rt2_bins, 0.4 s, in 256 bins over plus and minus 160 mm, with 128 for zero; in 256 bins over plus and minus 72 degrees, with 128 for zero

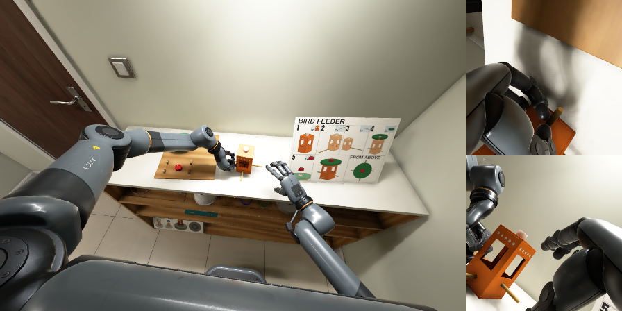R 494 -113 99, 66 44 -61, 50 35 79, 95, tips 17 -9 123, 29 102 125, 6 103 124, -18 103 121. L 606 62 35, 50 -66 -56, 80 10 59, 0, tips 17 -35 108, 25 -55 109, 6 -45 64, -13 -42 57. Head 7 52. Camera 125 9 692, 62 8 -78, 12 -99 0

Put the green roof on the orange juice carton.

0 128 128 128 128 128 128 0 128 128 128 128 128 128 128 128 128 128 128 128 128 128 128 128 128 128 233 128 131 128 129 122 128 128 128 134 128 129 134 128 128
